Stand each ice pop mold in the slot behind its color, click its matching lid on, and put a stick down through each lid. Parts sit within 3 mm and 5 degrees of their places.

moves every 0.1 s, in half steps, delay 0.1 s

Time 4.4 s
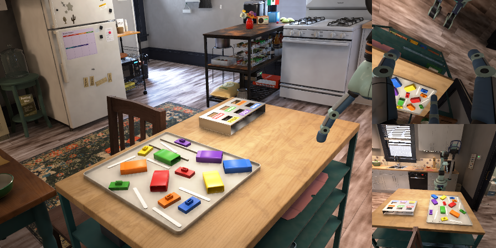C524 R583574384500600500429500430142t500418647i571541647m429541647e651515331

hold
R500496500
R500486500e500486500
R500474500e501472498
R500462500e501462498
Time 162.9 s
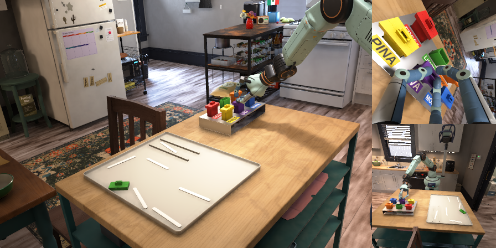C524 R549617573440563549531463587014t500488643i510506644m487516645e607521481

R501498505i501501500m501497499
R501492503t500500499i503502501m499502500
R501490503t500498499i505503501m498503500
R499488502t500496499i506503501m496504499
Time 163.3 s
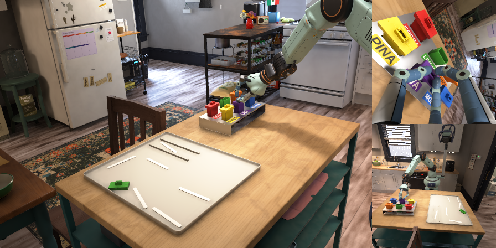C524 R550616573441565548531463588016t500485644i510506643m485516646e608520480

R500490500t500489502i511506502m491502500
R500490500t500489503i510506502m493498501
R500492500i508505502m494497501
R500492500t500496502m497497501
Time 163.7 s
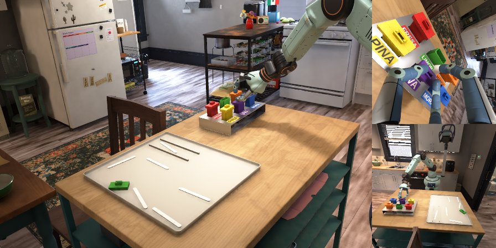C524 R549614573441565548531463588033t500476645i519511645m478518646e608519480

R500492500t500498501i503501501
R500494500m499499500
R500496500t500499500
R500496500
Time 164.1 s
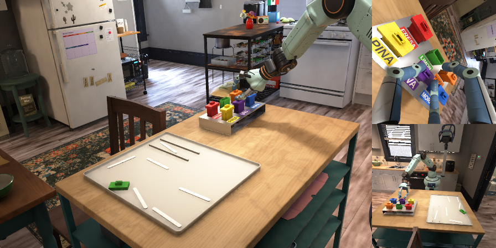C524 R549612573441565548531463588040t500472647i524514646m475515647e608518479

R500496500
hold
R500498500
hold
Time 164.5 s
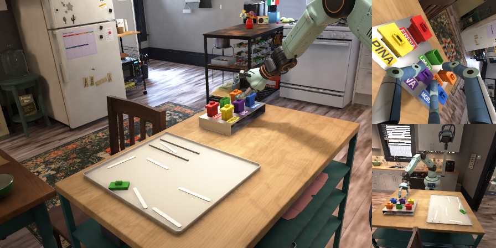C524 R549611573441565548531463588040t500472647i524514647m475515646e608517479

hold
hold
R501476498
R504456498
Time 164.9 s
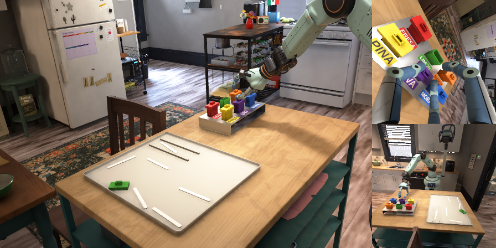C524 R549611573441565548531463588040t500472647i524514647m475515646e608517479

R505460496
R504480498
R500492500
hold
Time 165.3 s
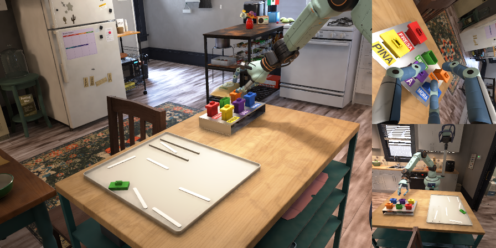C524 R550603573441565548531463588040t500472647i524514647m475515646e609513476

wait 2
B500501500
B500505500
B500511500
B500517501
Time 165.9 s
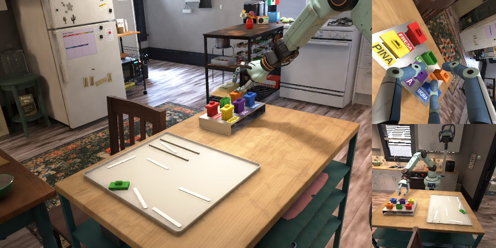C524 R550603573441565548531463588040t500472647i524514647m475515646e609513475

B500522501
B500526501
B500529501
B501532501
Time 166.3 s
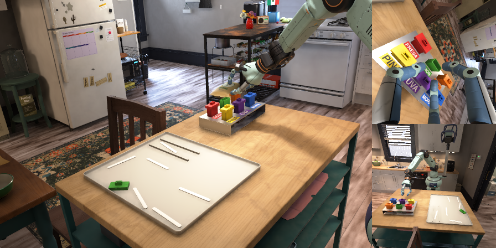C524 R543603566441565548531463588040t500472647i524514647m475515646e603513468

B501535501
B500536501
B500535501
B500535501
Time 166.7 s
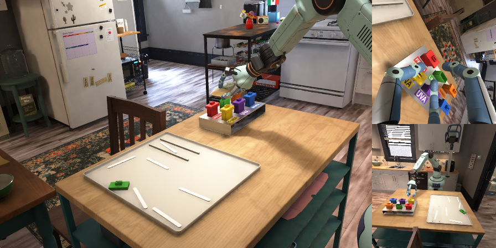C524 R532603554441565548530463588040t500472647i524514647m475515646e592513458

B501533501
B501531501
B500528501
B500524501
